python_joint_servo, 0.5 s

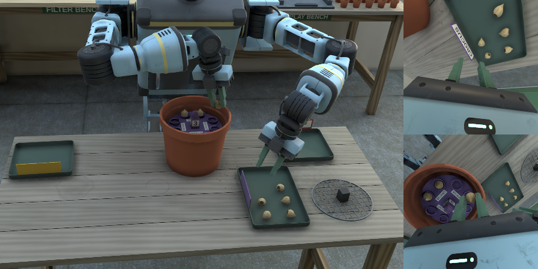R joints 119 10 -80 112 -88 85 130, 363 70 987, 1 24 -97, 46 86 22, 22. L joints 118 38 -94 83 -76 74 0, 587 180 907, 0 -30 -95, 66 71 -22, 35. Torso joints 395. Base. Camera 1642 -188 1780, -81 13 -58, 13 99 5
right.servo_j([2.077, 0.178, -1.400, 1.960, -1.543, 1.490, 2.262])
right.gripper.move(0.022)
left.servo_j([2.062, 0.671, -1.649, 1.443, -1.329, 1.285, 0.007])
left.gripper.move(0.035)
torso.move(0.395)
base.move(0.000, 0.000, 0.000)

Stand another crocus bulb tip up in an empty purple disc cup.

right.servo_j([2.090, 0.045, -1.526, 1.931, -1.513, 1.605, 2.523])
right.gripper.move(0.019)
left.servo_j([2.024, 0.493, -1.811, 1.328, -1.530, 1.307, 0.479])
